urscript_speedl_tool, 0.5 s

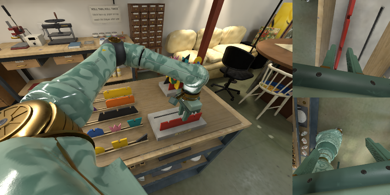R 413 228 -88, 0 100 0, 69 0 -72, 110. L 170 409 342, 1 100 0, -30 0 96, 26. Base. Head 46 41. Camera 521, 0 66 76, 100 0 0

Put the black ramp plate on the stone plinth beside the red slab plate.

speedl(in_tool([0.000, 0.000, 0.000, 0.00, 0.00, 0.00]), a=5) # right
rq_move(0) # right
speedl(in_tool([0.138, 0.082, -0.088, 0.00, 0.00, 0.00]), a=5) # left
rq_move(195) # left
set_base([0.000, 0.000, 0.000])
set_head([0.00, 0.00])
